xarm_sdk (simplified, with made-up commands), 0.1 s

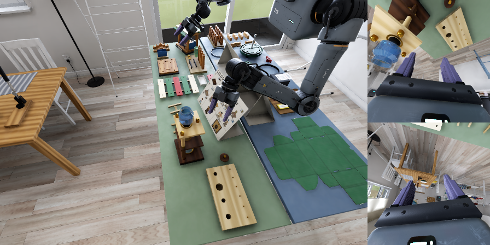R 567 -270 467, 71 -3 -71, -26 92 -29, 74. L 493 335 394, 33 27 -91, -64 77 0, 66. Base. Camera 718 808 974, -9 -62 -78, -98 18 -3
right.set_servo_cartesian([567.3, -270.4, 467.1, -157.5, 40.1, -149.6])
right.set_gripper_position(665)
left.set_servo_cartesian([492.8, 335.1, 394.2, -179.8, 25.0, -140.4])
left.set_gripper_position(593)
base.move(0.0, 0.0, 0.0)

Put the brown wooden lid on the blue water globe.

right.set_servo_cartesian([567.0, -270.6, 466.8, -157.4, 40.1, -149.6])
left.set_servo_cartesian([447.3, 356.4, 348.2, -179.8, 25.0, -142.9])
base.move(0.1, 0.0, 0.0)
